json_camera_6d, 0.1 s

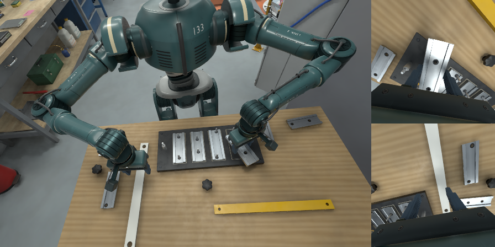R -166 168 617, 10 55 83, -100 7 7, 61. L 212 88 663, 9 56 82, -89 41 -18, 51. Base. Camera 1601, -9 -56 -82
{"right": {"position": [-0.166, 0.168, 0.617], "rotation": [0.018, 0.830, -0.557, -0.995, 0.068, 0.069], "gripper": 0.061}, "left": {"position": [0.212, 0.088, 0.663], "rotation": [0.438, 0.720, -0.539, -0.894, 0.411, -0.177], "gripper": 0.051}, "base": [0.000, 0.000, 0.000]}

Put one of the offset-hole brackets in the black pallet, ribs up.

{"right": {"position": [-0.189, 0.203, 0.624], "rotation": [0.005, 0.826, -0.564, -0.996, 0.057, 0.075], "gripper": 0.061}, "left": {"position": [0.209, 0.068, 0.676], "rotation": [0.200, 0.800, -0.566, -0.975, 0.218, -0.037], "gripper": 0.040}, "base": [0.000, 0.000, 0.000]}
